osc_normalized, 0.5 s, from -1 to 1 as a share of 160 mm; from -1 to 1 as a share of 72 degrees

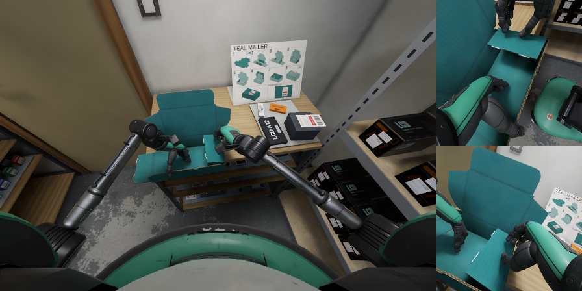R 450 0 913, 16 38 -91, 95 20 26, 29, tips 16 30 123, 21 74 125, 4 74 125, -12 75 122, -27 77 109. L 371 156 864, -47 -2 -88, -79 46 41, 96, tips 15 8 123, 21 -105 124, 4 -106 125, -13 -107 122, -28 -104 102. Base. Head 0 53. Camera 84 -1 1410, 59 0 -81, 0 -100 0

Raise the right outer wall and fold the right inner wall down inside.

[-0.030, 0.035, -0.027, -0.156, 0.110, 0.196, -0.20, -0.004, -0.041, -0.001, 0.000, -0.008, 0.000, 0.000, -0.008, 0.000, 0.000, 0.000, 0.000, -0.001, -0.007, 0.000, 0.000, 0.000, 0.000, 0.000, 0.000, 0.000, -1.00, 0.000, 0.000, 0.000, 0.000, 0.000, 0.000, 0.000, 0.000, 0.000, 0.000, 0.000, 0.000, 0.000, 0.000, 0.000, 0.000, 0.000, 0.000, 0.000, 0.000]
